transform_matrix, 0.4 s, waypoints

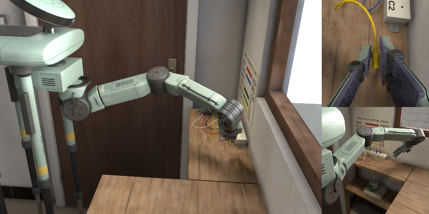R 865 16 109, 7 64 -76, 98 10 17, 12. Base. Camera 777 -1150 769, -15 89 -42, 99 17 1
matrix: -0.186 0.980 0.067 0.865 0.759 0.100 0.643 0.016 0.624 0.171 -0.763 0.109; gripper: 0.012
base: 0.000 0.000 0.000

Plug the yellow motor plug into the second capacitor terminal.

matrix: -0.162 0.946 0.281 0.895 0.497 -0.168 0.851 0.088 0.852 0.278 -0.443 0.122; gripper: 0.000
